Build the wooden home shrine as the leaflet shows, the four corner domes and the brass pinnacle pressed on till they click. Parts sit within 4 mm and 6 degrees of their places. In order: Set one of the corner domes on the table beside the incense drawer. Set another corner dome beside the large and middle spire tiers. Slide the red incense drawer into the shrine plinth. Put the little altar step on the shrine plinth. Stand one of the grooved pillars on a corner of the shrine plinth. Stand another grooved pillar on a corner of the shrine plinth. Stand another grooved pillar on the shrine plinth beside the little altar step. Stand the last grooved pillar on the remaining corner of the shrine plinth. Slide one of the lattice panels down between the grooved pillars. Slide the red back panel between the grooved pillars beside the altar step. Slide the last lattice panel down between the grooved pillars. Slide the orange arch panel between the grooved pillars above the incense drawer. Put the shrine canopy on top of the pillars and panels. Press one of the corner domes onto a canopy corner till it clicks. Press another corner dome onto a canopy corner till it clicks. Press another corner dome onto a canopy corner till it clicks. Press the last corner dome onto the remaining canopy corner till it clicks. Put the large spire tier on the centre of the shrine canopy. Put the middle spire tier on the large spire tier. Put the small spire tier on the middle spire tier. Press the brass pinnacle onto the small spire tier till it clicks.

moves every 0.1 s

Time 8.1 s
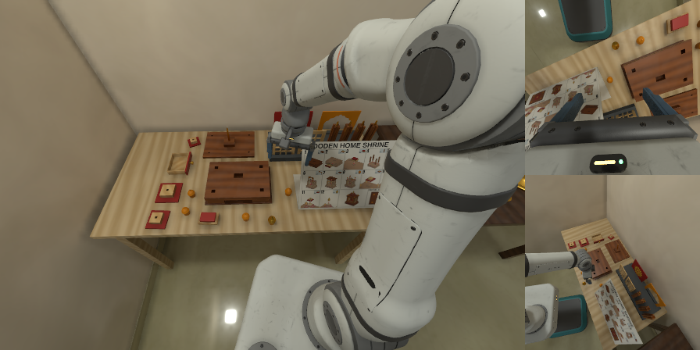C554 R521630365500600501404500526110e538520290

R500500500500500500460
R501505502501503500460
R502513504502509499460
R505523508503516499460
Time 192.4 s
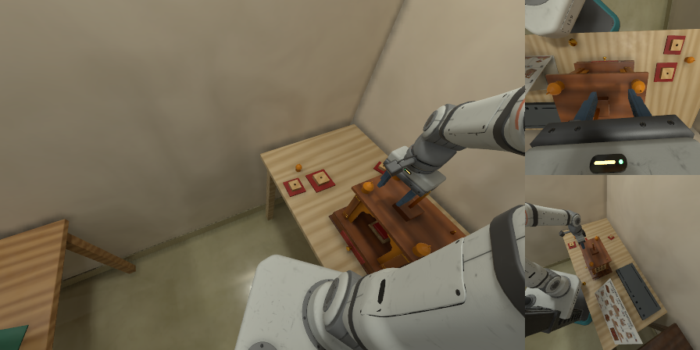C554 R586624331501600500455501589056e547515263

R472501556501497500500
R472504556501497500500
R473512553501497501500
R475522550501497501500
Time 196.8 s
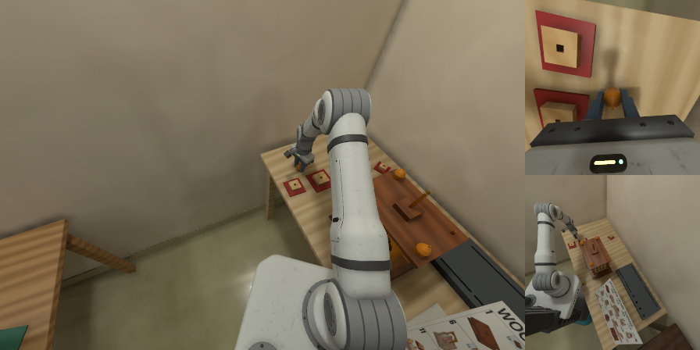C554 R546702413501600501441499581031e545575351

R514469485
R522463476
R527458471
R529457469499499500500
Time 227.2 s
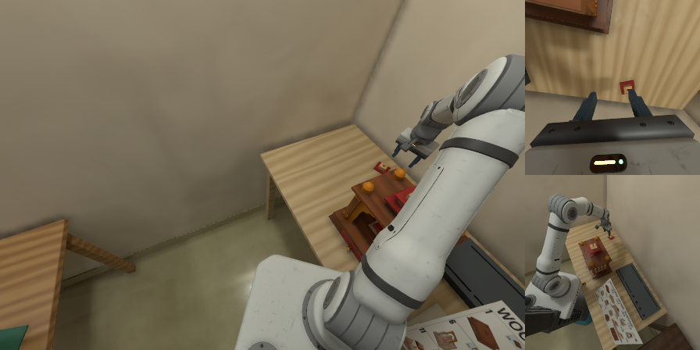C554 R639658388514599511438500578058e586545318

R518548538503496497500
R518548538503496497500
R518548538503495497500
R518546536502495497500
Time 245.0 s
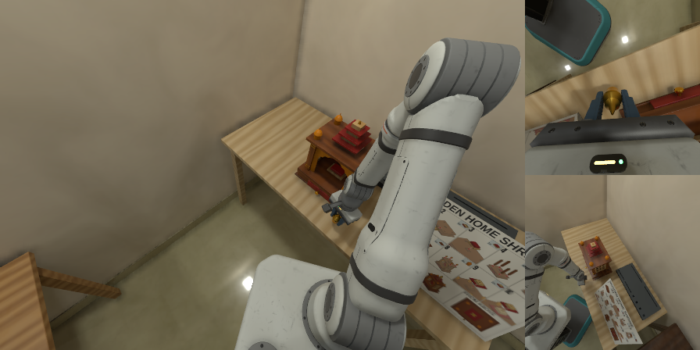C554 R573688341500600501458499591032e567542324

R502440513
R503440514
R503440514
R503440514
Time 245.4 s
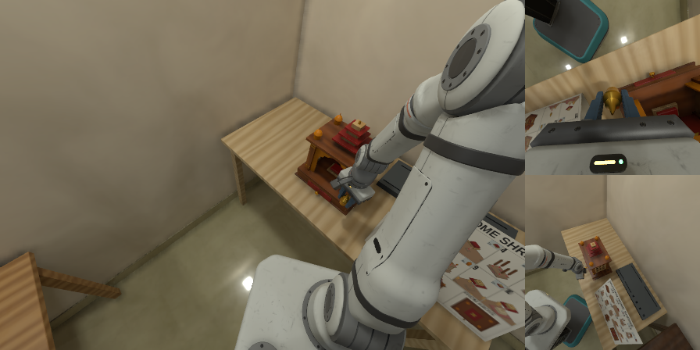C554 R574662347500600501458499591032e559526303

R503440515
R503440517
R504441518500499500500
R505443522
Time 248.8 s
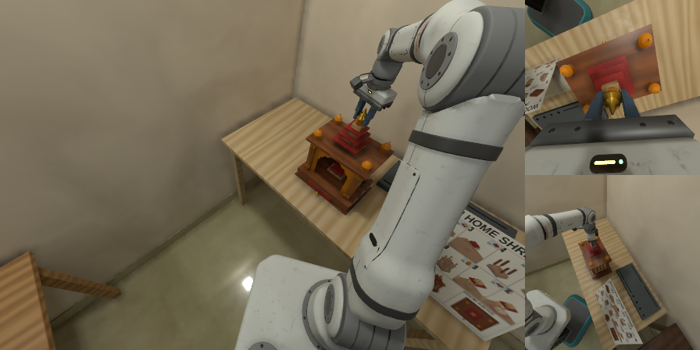C554 R584616396501600501455499589032e560530310

R500506499
R500501499
R500500499
hold
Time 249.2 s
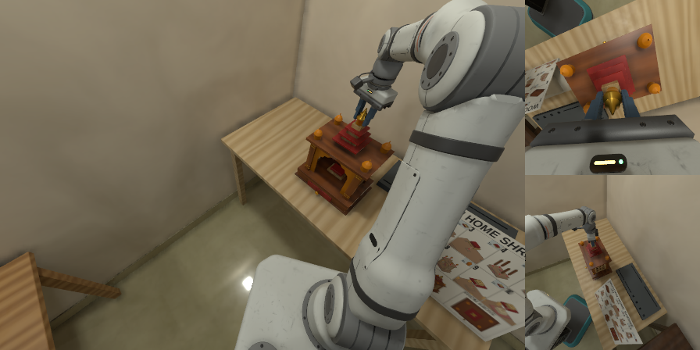C554 R584615395501600501455499589032e559529309

hold
R500500499500500500538
hold
hold
hold
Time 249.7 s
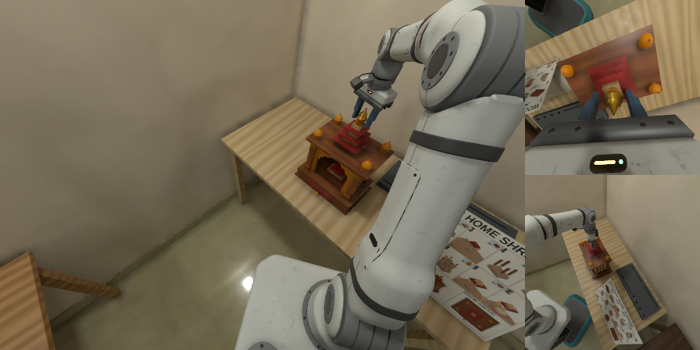C554 R584616395501600501455499589052e559529309

hold
hold
hold
hold
R500498500
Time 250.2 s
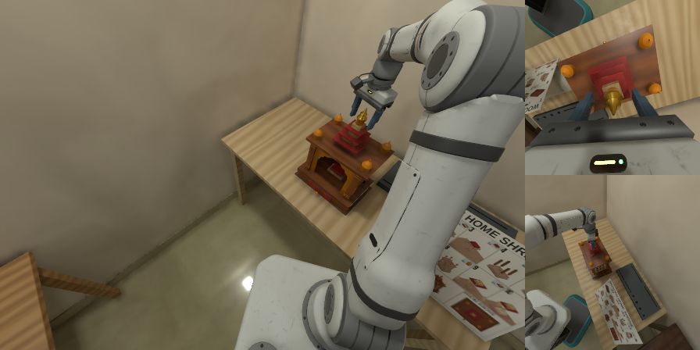C554 R584616395501600501455499589070e559529309

R500489500
R500478500
R500468500
R499464499
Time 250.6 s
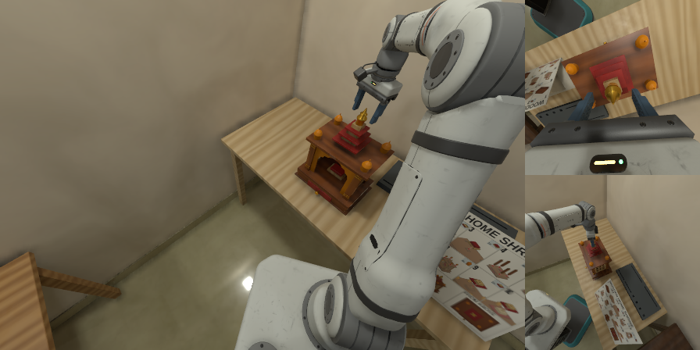C554 R584609395501600501455499589070e559528307

R497469492
R495477482
R491481468
R488482456
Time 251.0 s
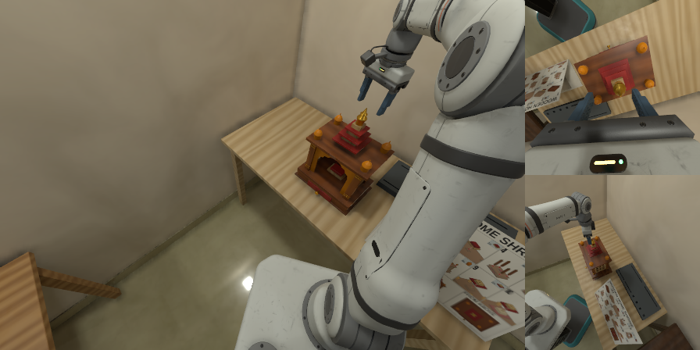C554 R582596387501600501455499589070e556524298

R486483449
R485485448
R487487453
R489488459
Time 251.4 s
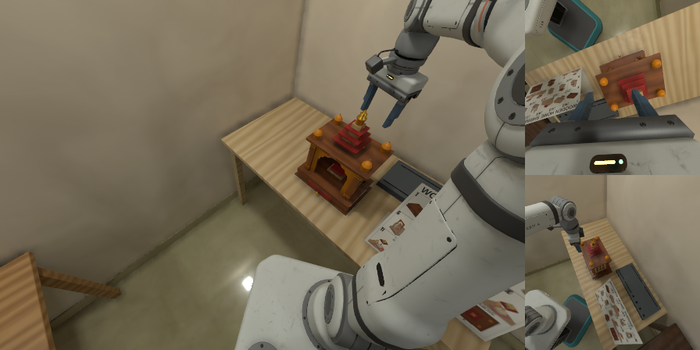C554 R576590369501600501455499589070e550517278

R492491469
R494494480
R497497491
R499499497
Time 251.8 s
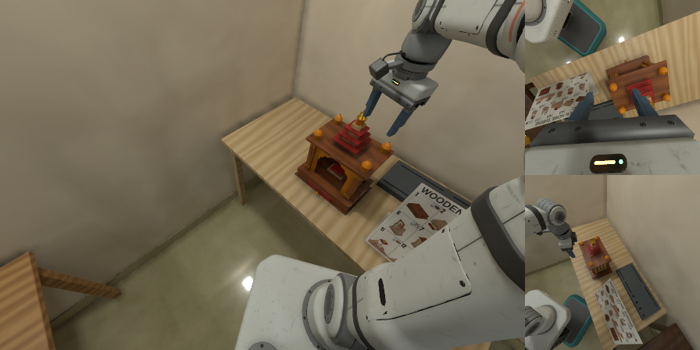C554 R573587357501600501455499589070e547515268

hold
hold
hold
hold
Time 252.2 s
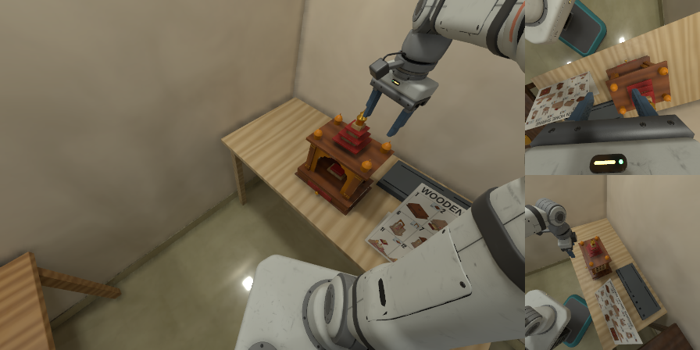C554 R573587356501600501455499589070e547515268

hold
hold
hold
hold
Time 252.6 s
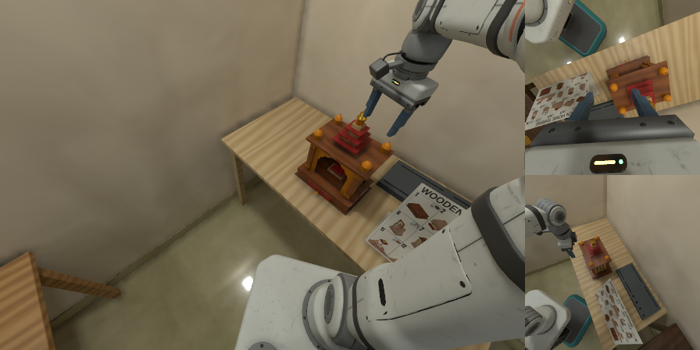C554 R573587357501600501455499589070e547515268

done
